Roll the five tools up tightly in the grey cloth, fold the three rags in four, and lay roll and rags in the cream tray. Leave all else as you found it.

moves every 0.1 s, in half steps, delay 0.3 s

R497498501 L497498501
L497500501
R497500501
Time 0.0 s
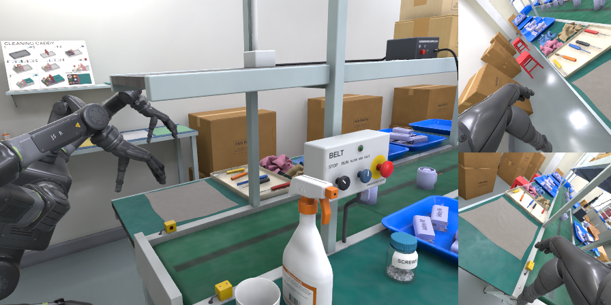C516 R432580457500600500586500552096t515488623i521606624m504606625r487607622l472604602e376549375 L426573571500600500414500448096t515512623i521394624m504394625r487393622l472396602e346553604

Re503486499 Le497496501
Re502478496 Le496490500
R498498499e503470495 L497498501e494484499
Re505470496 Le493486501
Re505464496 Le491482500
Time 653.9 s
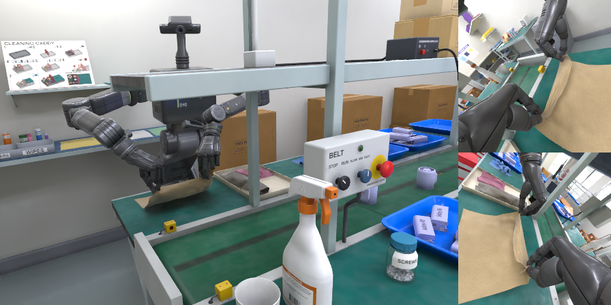C516 R437595482507600500600493497000t516539623i524551626m505541622r490543556l478542551e360538538 L475595505499600493515507599000t515463626i523452625m507450626r490457556l478458551e529535594

hold
hold
hold
R498498504 L500496504
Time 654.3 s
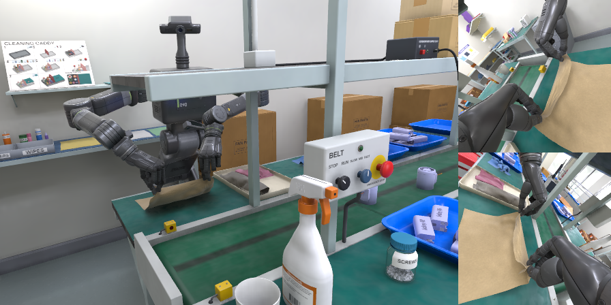C516 R437595481507600500600493497000t516539623i524551626m505541622r490543556l478542551e361538538 L476595505499600493515507599000t515463626i523452625m507450626r490457556l478458551e529535594

hold
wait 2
R495496509 L498498508
R492494516 L493498514
R487494525 L488498523
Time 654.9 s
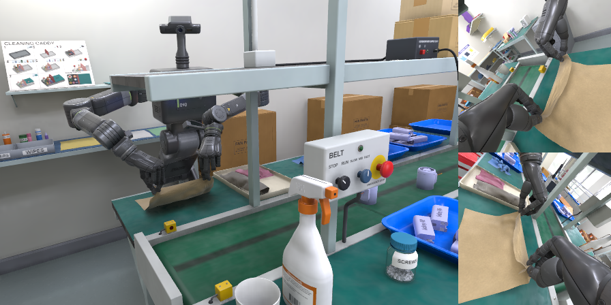C516 R437595482507600500600493497000t516539623i524551626m505541622r490543556l478542551e360538538 L476595505499600493515507599000t515463626i523452625m507450626r490457556l478458551e529535594

R485492530 L485498529
R483494534 L485498530
R482496536e468486519 L484500532
R480500539 L483502534
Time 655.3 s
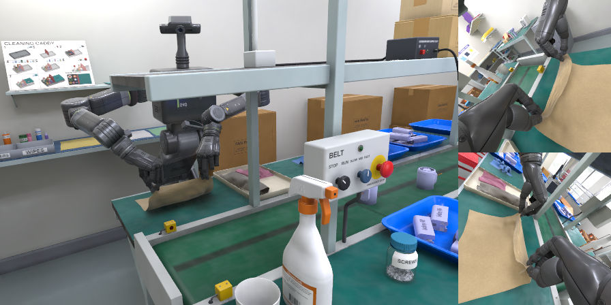C516 R434595485507600500600493497000t516539623i524551626m505541622r490543556l478542551e356538540 L473595508499600493515507599000t515463626i523452625m507450626r490457556l478458551e530535594

R478502538 L482504536
R476504542 L480506539
R476506542 L480506539
R476506542 L481506537
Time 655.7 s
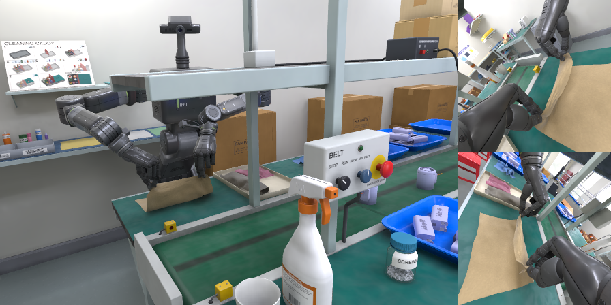C516 R430595492507600500600493497000t516539623i524551626m505541622r490543556l478542551e349535544 L470596515499600493515507599000t515463626i523452625m507450626r490457556l478458551e532536595

R480508539 L482508536
R481512537 L485512535
R482516536 L485514533
R483518534 L486516531
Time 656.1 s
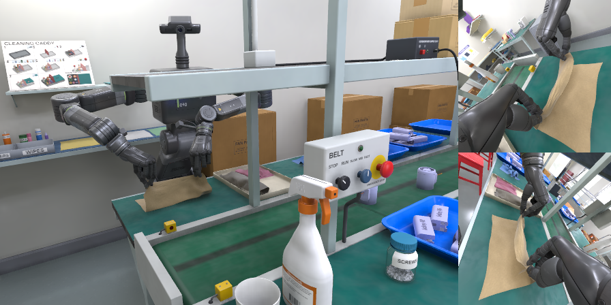C516 R425597500507600500600493497000t516539623i524551626m505541622r490543556l478542551e343534549 L465597522499600493515507599000t515463626i523452625m507450626r490457556l478458551e533538596

R483518534 L486518531
R483518534 L486518531e496508500
R485518533 L487516529
R488518528 L488516523501502498500
